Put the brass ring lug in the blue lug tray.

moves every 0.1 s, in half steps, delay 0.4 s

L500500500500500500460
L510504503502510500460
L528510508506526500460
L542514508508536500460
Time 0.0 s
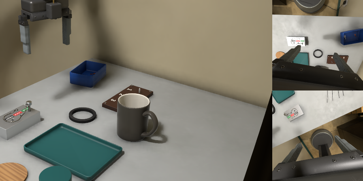C526 R387569438500600500433500426110e325471430 L448581469500600500567500574110e439499529

L546516509510538499460
L544516508510540499464
L543516510510540499500
L544516508508540498500
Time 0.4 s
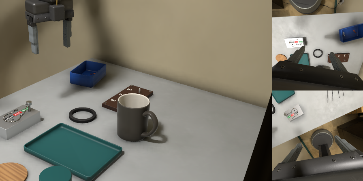C526 R387569439500600500433500426110e325471430 L451583470500600503575499566076e439500528

L544516508508538498500
L546516509510540499500e490504469
L545518511510540499500e490504469
L546518509508540498500
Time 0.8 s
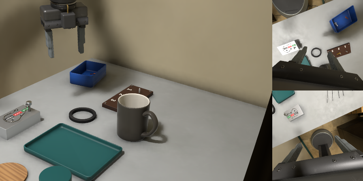C526 R387569438500600500433500426110e325471430 L461586472502600509591494542063e438501522

L544518508508538500500
L545518511510540499500e501524476
L544518508510540499500e501526478
L544518508510540499500e503528480
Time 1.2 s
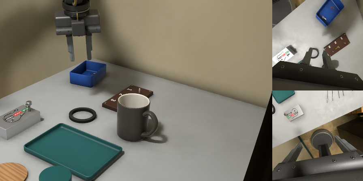C526 R387569438500600500433500426110e325471430 L470590474505599515599492514034e436502516

L546518509508538498500e505528482
L544520508508538498500e507532484
L544522508510540499500e507534486
L544524506510540499500e507536488
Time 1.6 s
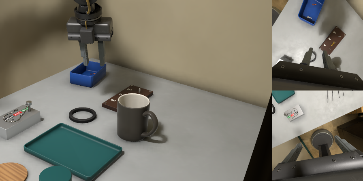C526 R387569438500600500433500426110e325471430 L479594476510598519599493486034e436507511

L544522507508540498500e509534488
L542524506508540498500e510538493
L540524506510540499500e506534492
L538528508510540499500e508536494
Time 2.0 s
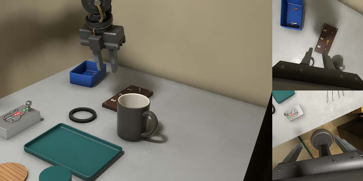C526 R387569438500600500433500426110e325471430 L488598477516596521591494458034e437513508

L536532506508540498500e512538499
L526526503506528500500e508530502
L514512503502514500500
hold
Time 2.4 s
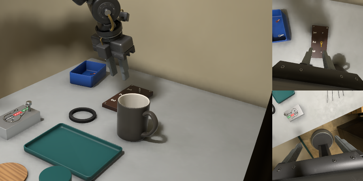C526 R387569438500600500433500426110e325471430 L497603478523595522575497434034e439521506

L498498498500500498500
L498498498
hold
L500504500
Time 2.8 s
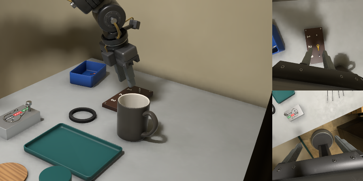C526 R387569438500600500433500426110e325471430 L502607479526594521563500422034e440526506

L502520500
L504534502
L504544502e506542496
L504542500
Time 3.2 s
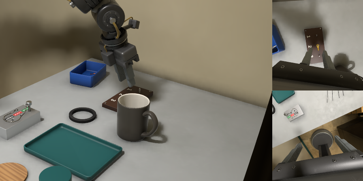C526 R387569438500600500433500426110e325471430 L501607479527594522563500423034e440526506

L502538502
L500530500
L500522500
L498516500
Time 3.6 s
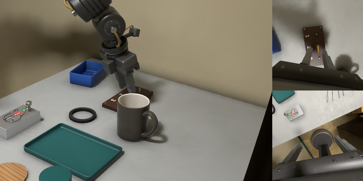C526 R387569438500600500433500426110e325471430 L502614479527594522563500423034e441531505

hold
L500504500500500502500
hold
hold
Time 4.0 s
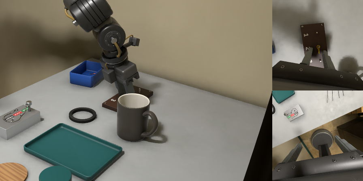C526 R387569438500600500433500426110e325471430 L502620479527594522563500423034e441536505

L500504500500500500466
hold
hold
hold
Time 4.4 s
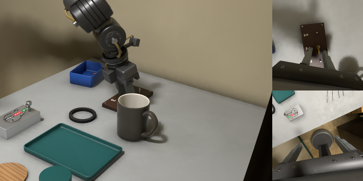C526 R387569438500600500433500426110e325471430 L502620479526594522563500423034e441537504

hold
hold
hold
L500498502
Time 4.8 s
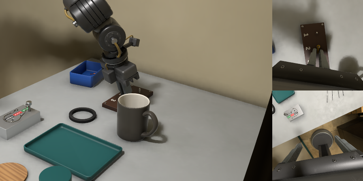C526 R387569438500600500433500426110e325471430 L502620479526594522563500423005e441537504

L500488502
L500472500
L500456500
L496444508500490500500
L485438515500478500500
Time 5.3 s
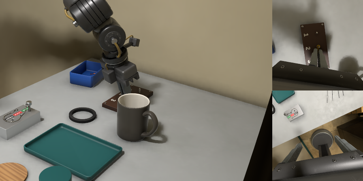C526 R387569438500600500433500426110e325471430 L502620479526594522563500423004e441537505

L472448530500468500500
L459464546500464500500
L453480557500464500500e520458563
L448494561500464502500e517460561
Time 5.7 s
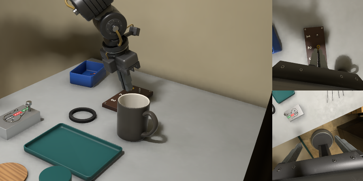C526 R387569438500600500433500426110e325471430 L502610480525594522567500426004e441532505

L446502561502462502500e509462555
L444506561502462502500e507466552
L445506559500462502500e507470554
L444506561500462502500e507474554
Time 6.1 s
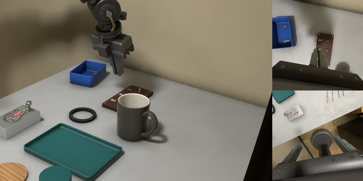C526 R387569438500600500433500426110e325471430 L494604489520594528583499444004e443523514

L446504561500464502500e505476554
L447504559500464502500
L449504553500466500500
L455504548502470500500e501488544
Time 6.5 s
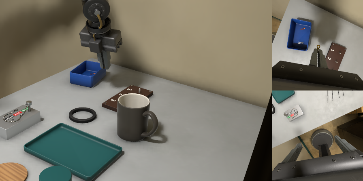C526 R387569438500600500433500426110e325471430 L483605502511594532595499468004e445516526

L468504532502480502500e499488524
L485502515500490502500e497490510
L496500502e500498502
hold
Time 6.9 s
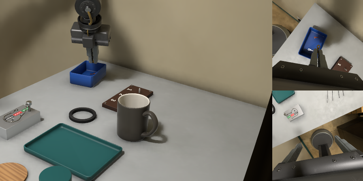C526 R387569438500600500433500426110e325471430 L472606513504594534600499492004e447513538

hold
L496520504
L490540505
L492550504
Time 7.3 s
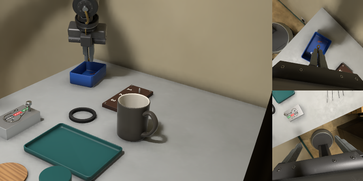C526 R387569438500600500433500426110e325471430 L469606516500594534600500499004e447511541

L498548500
L498544500
L498536500
L500526500
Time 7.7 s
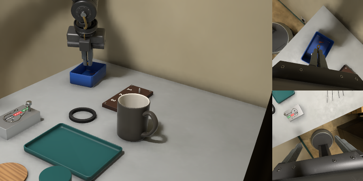C526 R387569438500600500433500426110e325471430 L468611517500594534600500499004e448514541

L500518500
L500510500
hold
hold
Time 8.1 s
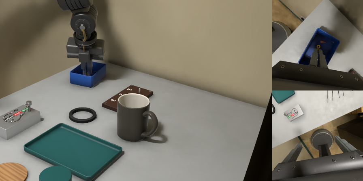C526 R387569438500600500433500426110e325471430 L468620517500594534600500498004e449519540

hold
L498500500502500500516
hold
L500500500500500500500
hold
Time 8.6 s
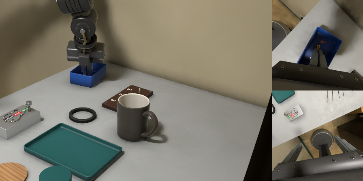C526 R387569438500600500433500426110e325471430 L468622517500594534600500498004e450521540

L500498500
hold
L500488500
L500470500
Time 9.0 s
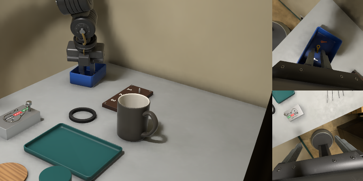C526 R387569438500600500433500426110e325471430 L468622517500594534600500498020e450521540

L498452500e492468506
L498440500e488458505
L500430500
L500422500
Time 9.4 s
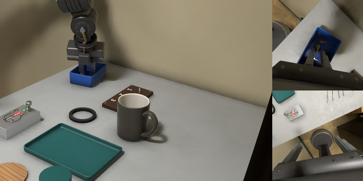C526 R387569438500600500433500426110e325471430 L468620517500594534600500498020e450521540

L500422500500500500520
L500428500e476446499
L500444500e476448491
L498472500
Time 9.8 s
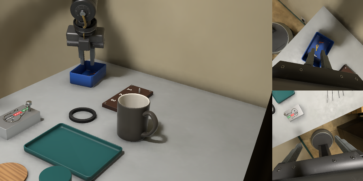C526 R387569438500600500433500426110e325471430 L468607517501594534600500498020e447513542

hold
hold
hold
hold
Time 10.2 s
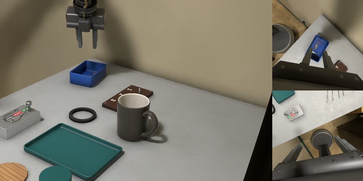C526 R387569438500600500433500426110e325471430 L468594517501594534600500498040e443503543

hold
hold
hold
hold
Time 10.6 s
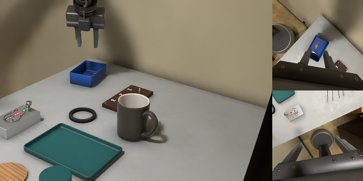C526 R387569439500600500433500426110e326471430 L468594517500594534600500498040e443502543

hold
L500498500
hold
hold
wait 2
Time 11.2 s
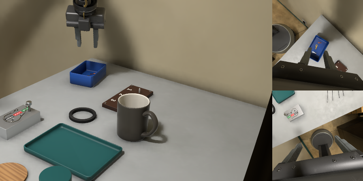C526 R387569438500600500433500426110e326471430 L468594517501594534600500498040e443502543

hold
hold
hold
hold
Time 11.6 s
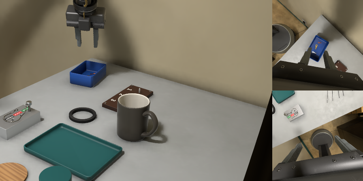C526 R387569438500600500433500426110e326471430 L468594517501594534600500498040e443502542

hold
hold
hold
hold
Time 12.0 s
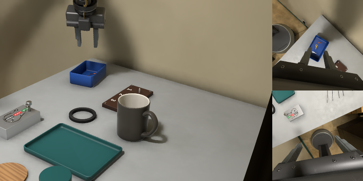C526 R387569438500600500433500426110e326471430 L468594517501594534600500498040e443502542

done
